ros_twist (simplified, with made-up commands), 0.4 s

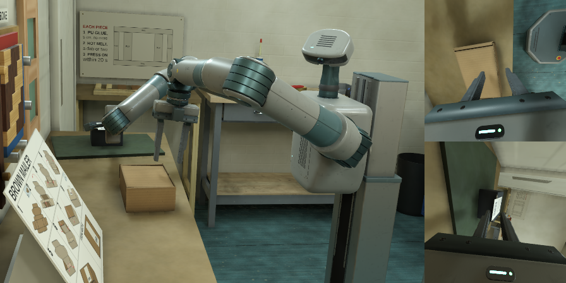R 765 -316 106, 12 -95 -29, 4 -28 96, 30. L 572 111 117, 12 1 -99, -99 -11 -12, 60. Base. Camera 674 1583 551, -15 -96 -25, -99 14 6

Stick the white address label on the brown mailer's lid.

right_twist: {linear: {x: 0.000, y: 0.000, z: 0.000}, angular: {x: 0.00, y: 0.00, z: 0.00}}
right_gripper: {position: 0.030}
left_twist: {linear: {x: 0.001, y: 0.000, z: 0.002}, angular: {x: 0.00, y: 0.01, z: 0.00}}
left_gripper: {position: 0.060}
cmd_vel: {linear: {x: 0.000, y: 0.000}, angular: {z: 0.000}}
